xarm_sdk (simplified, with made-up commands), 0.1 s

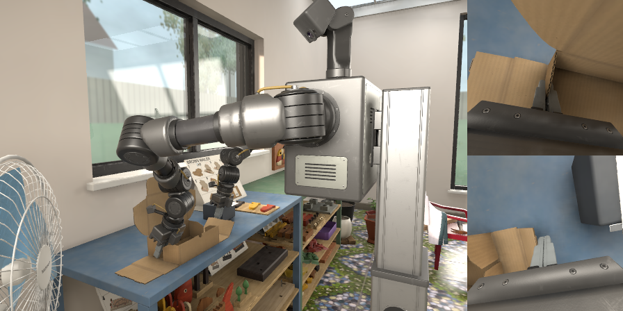R 597 -216 38, 26 8 -96, 1 -100 -8, 0. L 590 140 21, 49 0 -87, 0 -100 0, 3. Base. Camera -152 871 447, 52 -85 -10, -86 -52 -1
right.set_servo_cartesian([596.6, -215.9, 37.9, -175.1, -15.1, -0.5])
right.set_gripper_position(0)
left.set_servo_cartesian([590.4, 140.3, 21.2, -179.9, -29.0, -0.3])
left.set_gripper_position(20)
base.move(0.0, 0.0, 0.0)

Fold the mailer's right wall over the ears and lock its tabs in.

right.set_servo_cartesian([599.8, -203.1, 52.7, -173.5, -14.8, -0.4])
right.set_gripper_position(206)
left.set_servo_cartesian([591.7, 140.9, 8.2, -180.0, -28.9, -0.3])
left.set_gripper_position(28)
